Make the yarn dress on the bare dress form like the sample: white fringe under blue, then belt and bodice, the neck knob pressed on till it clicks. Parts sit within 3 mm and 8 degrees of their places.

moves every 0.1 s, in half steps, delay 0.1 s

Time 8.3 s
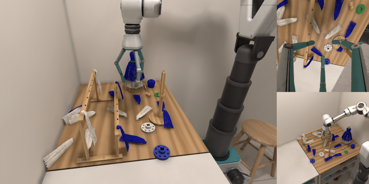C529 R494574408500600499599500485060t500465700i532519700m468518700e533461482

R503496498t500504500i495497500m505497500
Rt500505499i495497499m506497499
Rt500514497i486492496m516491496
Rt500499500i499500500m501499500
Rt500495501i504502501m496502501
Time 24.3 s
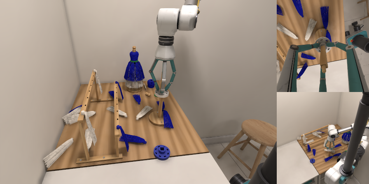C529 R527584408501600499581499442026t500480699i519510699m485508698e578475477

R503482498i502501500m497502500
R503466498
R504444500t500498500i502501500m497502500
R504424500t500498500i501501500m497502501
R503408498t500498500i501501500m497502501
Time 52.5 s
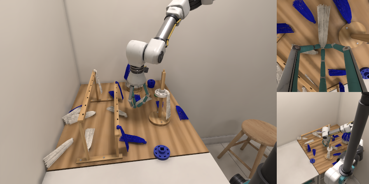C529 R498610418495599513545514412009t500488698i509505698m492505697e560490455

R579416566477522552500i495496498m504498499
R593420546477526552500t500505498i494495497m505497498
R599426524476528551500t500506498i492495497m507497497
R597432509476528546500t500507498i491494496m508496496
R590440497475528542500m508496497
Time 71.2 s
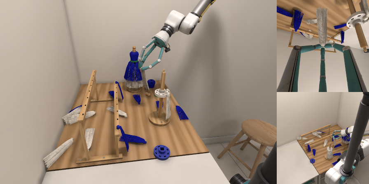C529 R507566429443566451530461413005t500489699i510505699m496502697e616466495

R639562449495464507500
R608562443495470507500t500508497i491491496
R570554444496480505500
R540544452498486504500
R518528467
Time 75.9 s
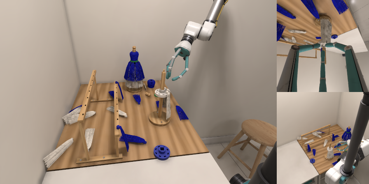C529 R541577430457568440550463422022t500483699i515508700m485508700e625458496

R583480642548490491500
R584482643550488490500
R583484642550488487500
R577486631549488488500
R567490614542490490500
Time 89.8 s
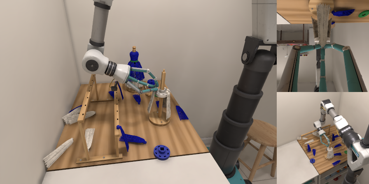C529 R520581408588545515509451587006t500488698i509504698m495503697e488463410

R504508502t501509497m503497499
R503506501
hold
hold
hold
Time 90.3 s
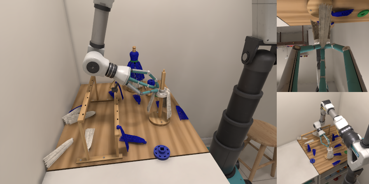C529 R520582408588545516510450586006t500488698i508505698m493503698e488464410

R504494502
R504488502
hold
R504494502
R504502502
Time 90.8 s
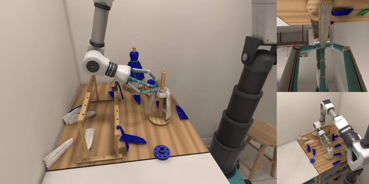C529 R521581408588545516510450586006t500488698i508505698m494503698e488463410

R503508501
hold
hold
hold
hold
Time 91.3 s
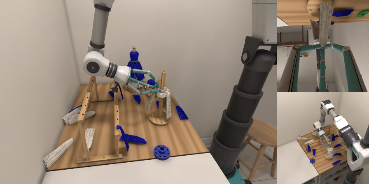C529 R521582408588545516510450586006t500488698i508505698m493503698e488464410

R503494501
R500488500i492488495m505499498
hold
R502494499
R502502499
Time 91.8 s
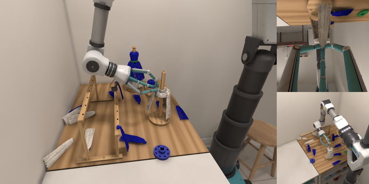C529 R520581408588545516510450586006t500488698i508504698m494503697e488463410

R503506501
R503506501
hold
Rt501508498i492489496m503497499
hold
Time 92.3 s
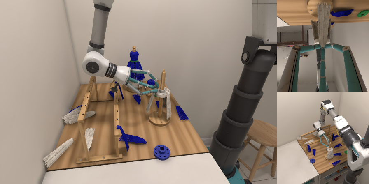C529 R520582408588545516510450586006t500489698i508505698m494504697e488464410

hold
R505494502
R507488501
Rt501509497i490488494m504498498
R505494502
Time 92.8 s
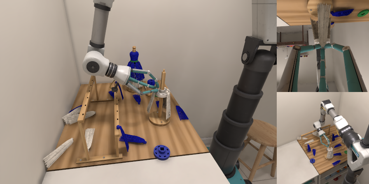C529 R521582408588545516510450586006t500488698i509504698m494503697e488463410

R504502502
R504508502t501508497i491489495m503498499
hold
R503504501
hold
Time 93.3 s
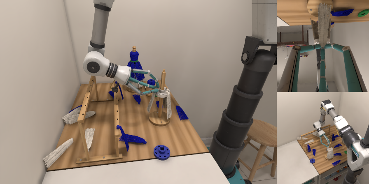C529 R521582408588545516510450586006t500489698i508505698m493503697e488464410

hold
hold
R499494503
R498488504
hold
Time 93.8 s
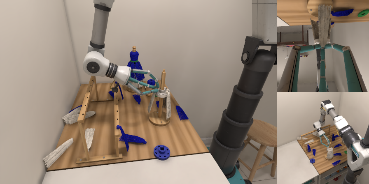C529 R521582408588545516510450586006t500488698i508505698m494503697e488464410

R499494503
R501502502
R503508501
hold
hold
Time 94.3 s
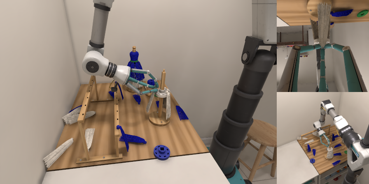C529 R520582408588545516510450586006t500488698i508504698m494503697e488464410

hold
R505494504
R506488506
R506486506
hold
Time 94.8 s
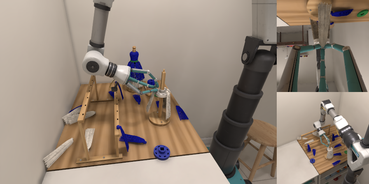C529 R520581409588545516510450586006t500488698i508504698m494503697e488463410

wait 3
R503498501
hold
R503498501498500501500
R503500501498502504500
R504504502496504505500
R504508502
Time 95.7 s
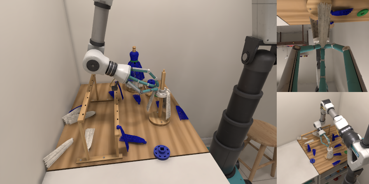C529 R520581409588545516510450586006t500488698i508504698m494503697e488462410

R503508501
hold
R503502501
hold
hold
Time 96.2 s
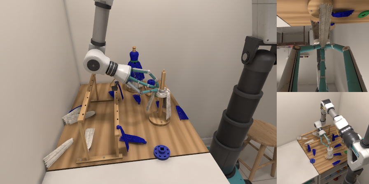C529 R521582408587547514512452587006t500488698i508505698m493503697e488462410

R502494496
R503488494
R502490492
R504494495
R503502498
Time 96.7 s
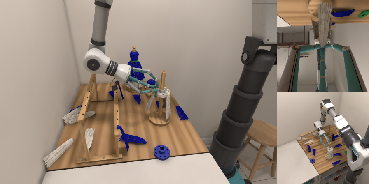C529 R520582408587547514512452587006t500488698i508504698m494503697e488461409

R503506501
R503506501
hold
hold
R505494504
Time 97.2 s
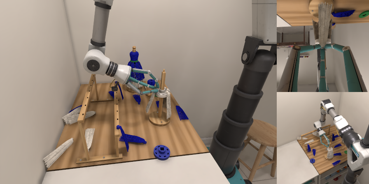C529 R521582407587547514512452587006t500488698i508505698m493503697e488462410

R507490508
R507490508
R507494505
R505502504
R504508502t501508497m504499498
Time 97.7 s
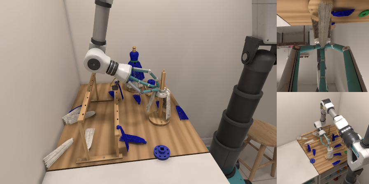C529 R521581408587547514512452587006t500488698i508504698m494503697e488461409

hold
hold
hold
R497494499
R492488498
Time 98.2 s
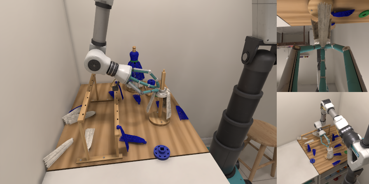C529 R521582408587547514512452587006t500489698i508505698m493503697e488462410

hold
R497494499
R500502500
R503508501
hold
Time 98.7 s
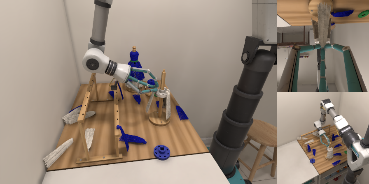C529 R520582408587547514512452587006t500488698i508504698m494503697e488461410

hold
hold
hold
R507494501
R512488500
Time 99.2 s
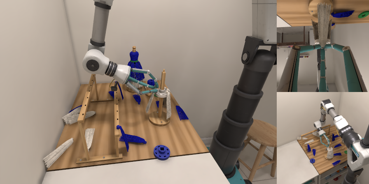C529 R520582408587547514512452587006t500488698i508505698m494503697e488462410

R512490500
R509494500
R507502501
R503508501
hold
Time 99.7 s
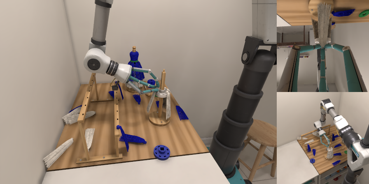C529 R521582408587547514512452587006t500488698i508504698m494503697e488462410

R503504501t501508498m503499500
hold
hold
Rt501509497
hold
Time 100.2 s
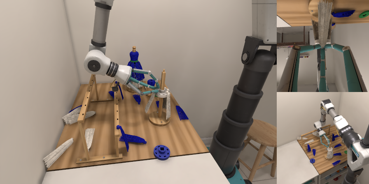C529 R521583408587547514512452587006t500488698i508504698m494503698e488462410

hold
hold
R504496502
hold
hold
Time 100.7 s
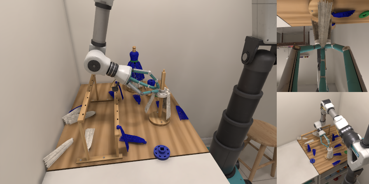C529 R521583408587547514512452587006t500488698i508504698m494503698e488462410

hold
hold
hold
R504500502
Rt501508497m503498498
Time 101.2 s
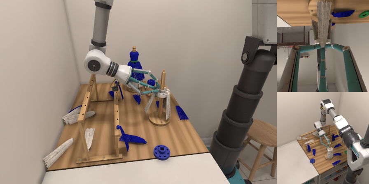C529 R521583408587547514512452587006t500488698i508504698m494503698e488462410

hold
R503500501
hold
hold
hold
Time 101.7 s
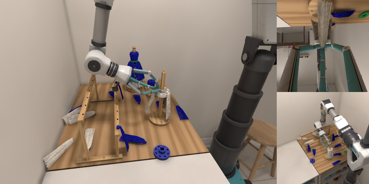C529 R521583408587547514512452587006t500488698i508504698m494503697e488463410

hold
hold
hold
hold
hold
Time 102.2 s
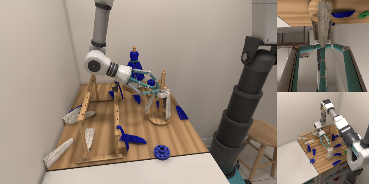C529 R521583408587547514512452587006t500488698i508504698m494503697e488463410

hold
hold
hold
hold
hold
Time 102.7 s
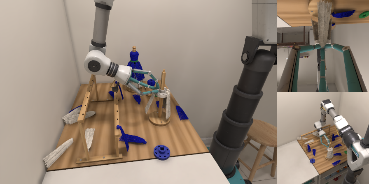C529 R521583408587547514512452587006t500488698i508504698m494503697e488463410

hold
hold
Rt501509498m502498500
hold
hold
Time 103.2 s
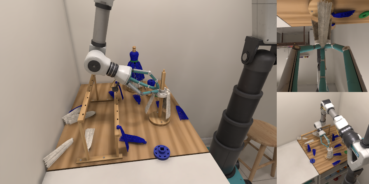C529 R521583408587547514512452587006t500488698i508504698m494502697e488463410

hold
hold
hold
hold
hold
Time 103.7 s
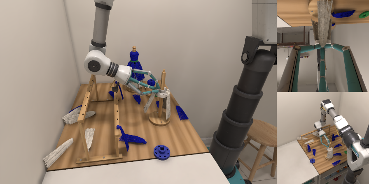C529 R521583408587547514512452587005t500489698i508504698m494502698e488463410

hold
Rm503499499
hold
hold
hold
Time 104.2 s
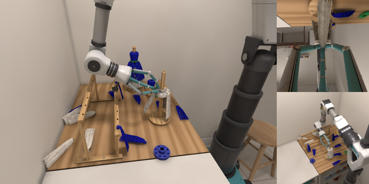C529 R521583408587547514512452587005t500489698i508504698m494502698e488463410

hold
hold
hold
hold
hold
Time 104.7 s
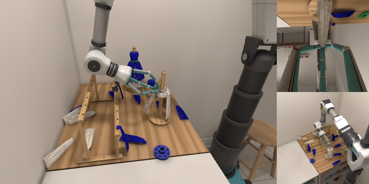C529 R521583408587547514512452587005t500489698i508504698m494502698e488463410

hold
hold
hold
hold
hold
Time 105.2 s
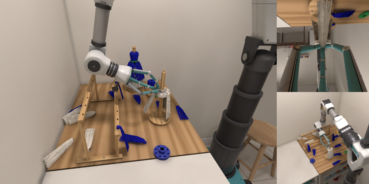C529 R521583408587547514512452587005t500489698i508504698m494502698e488463410

hold
hold
hold
hold
hold
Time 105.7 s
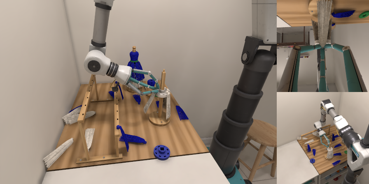C529 R521583408587547514512452587005t500489698i508504698m494502698e488463410

hold
hold
Rt501508497m503500498
hold
hold
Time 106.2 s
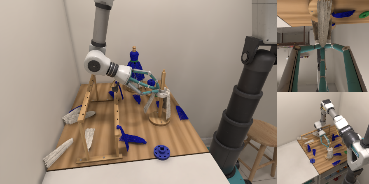C529 R521583408587547514512452587005t500489698i509504698m494502697e488463410

hold
hold
hold
hold
hold
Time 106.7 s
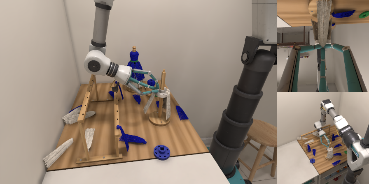C529 R521583408587547514512452587005t500489698i509504698m495503697e488463410

hold
hold
hold
hold
Rt501507498i491490495m501499500
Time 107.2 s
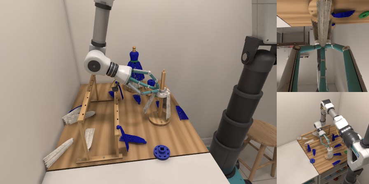C529 R521583408587547514512452587005t500489698i509504698m495503697e488463410

hold
hold
Rt501507498i490489495
hold
hold
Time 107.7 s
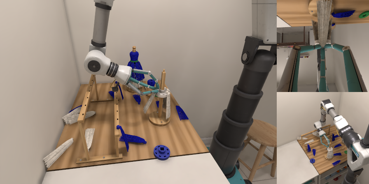C529 R521583408587547514512452587005t500489698i508504698m495503697e488463410

hold
hold
hold
hold
hold
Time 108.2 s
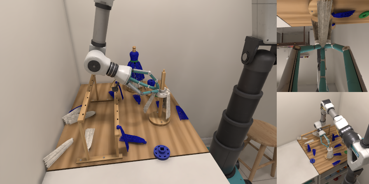C529 R521583408587547514512452587005t500489698i508504698m494503697e488463410

hold
hold
hold
hold
hold
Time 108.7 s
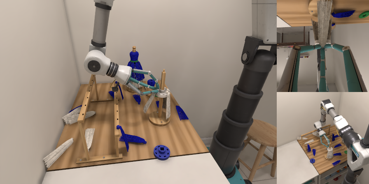C529 R521583408587547514512452587005t500489698i508504698m494503697e488463410

hold
hold
hold
hold
hold
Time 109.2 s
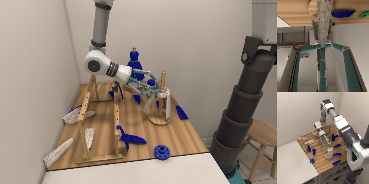C529 R521583408587547514512452587005t500489698i508504698m494503697e488463410

hold
hold
R505500502
Rt501506498i492492496
R505502502t500502500i497497499m501500500
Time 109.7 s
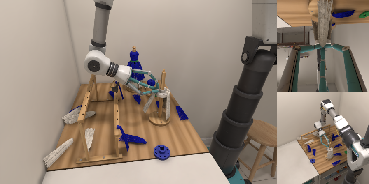C529 R521583408587547514512452587005t500489698i508504698m494503697e488463410

Rt500499500i501500500m499500500
Rt500499500m499501500
R500496500t500501500i500499500m500500499
R496494500t500501500i500499500m499500500
R490490499t500498499i502500499m498501500
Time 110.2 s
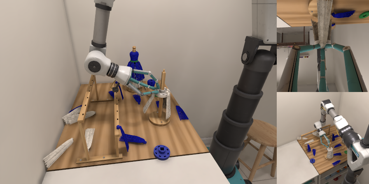C529 R521584408587547514512452587008t500487699i510505699m494503697e488463410

R478484498t500497499i503500499
R464478497501500502500
R435466498503504510500t500496501i505503501m494504501
R405456503507510521500i505504501m492505502e504468479
R381450510510520534500t500497501i504504501m493505502
